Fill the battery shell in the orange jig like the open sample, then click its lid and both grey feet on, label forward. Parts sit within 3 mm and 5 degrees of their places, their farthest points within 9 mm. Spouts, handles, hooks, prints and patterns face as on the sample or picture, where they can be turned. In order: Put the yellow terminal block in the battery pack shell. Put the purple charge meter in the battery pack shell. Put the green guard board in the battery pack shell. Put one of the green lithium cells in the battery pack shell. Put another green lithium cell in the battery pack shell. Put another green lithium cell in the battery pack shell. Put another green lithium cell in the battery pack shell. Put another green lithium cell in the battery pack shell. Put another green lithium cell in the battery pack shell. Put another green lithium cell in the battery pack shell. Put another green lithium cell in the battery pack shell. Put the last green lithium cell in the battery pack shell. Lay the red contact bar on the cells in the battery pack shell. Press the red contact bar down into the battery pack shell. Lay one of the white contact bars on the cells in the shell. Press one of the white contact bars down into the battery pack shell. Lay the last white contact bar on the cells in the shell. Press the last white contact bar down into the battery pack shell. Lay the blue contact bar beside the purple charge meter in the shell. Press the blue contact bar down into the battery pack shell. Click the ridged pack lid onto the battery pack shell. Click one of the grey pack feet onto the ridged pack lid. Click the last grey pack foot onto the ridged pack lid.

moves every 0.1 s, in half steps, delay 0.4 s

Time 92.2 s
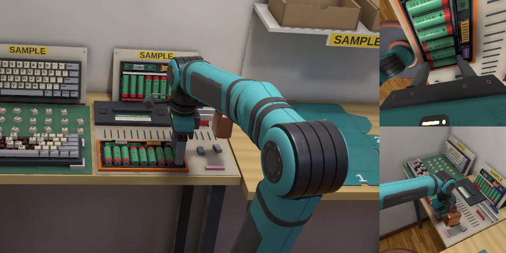C531 R518726590500600500484500599073

R504462507
R509466520
R515480546
R522488573
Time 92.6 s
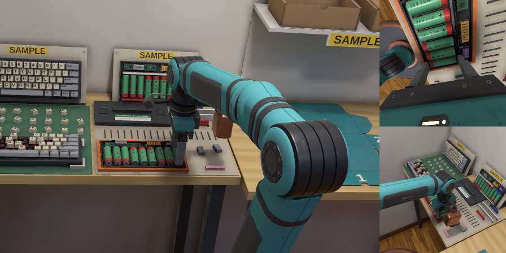C531 R518725590500600500484500599070

R529492594
R534496604
R536496608502502499500
R536498608
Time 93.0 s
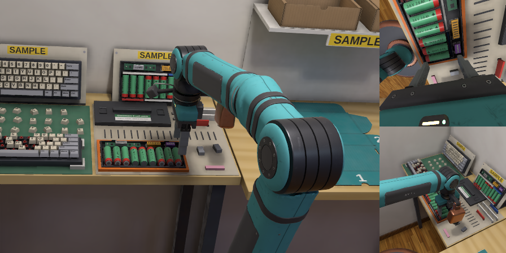C531 R519720595500600500484500599070

R535498606
R534500603
R529502589
R523506570
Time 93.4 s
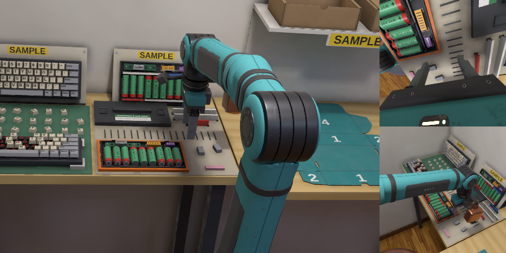C531 R525720614500600500485500599070

R514508544
R507510521
R501512504
R499510498
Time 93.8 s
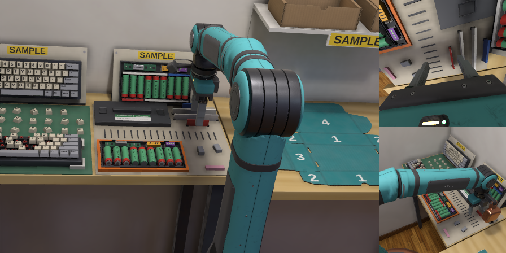C531 R531720632500600500485500599070

hold
R499500498
hold
hold
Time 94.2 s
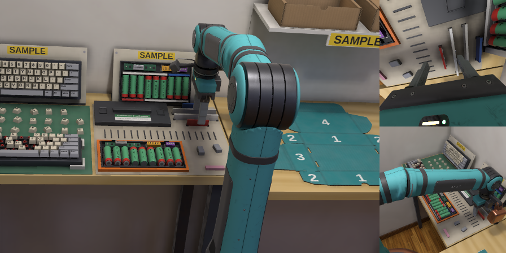C531 R532722636500600500485500599070

R499500498500500500460
R499500498500500500460
R499502498500500500460
R499500498500500500468
R500502500
R500502500
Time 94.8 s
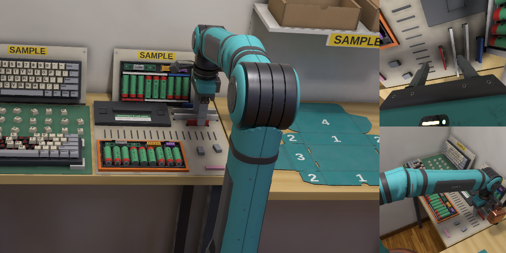C531 R532723636500600500485500599068

R502508499
R501514497
R499512498
R499506498
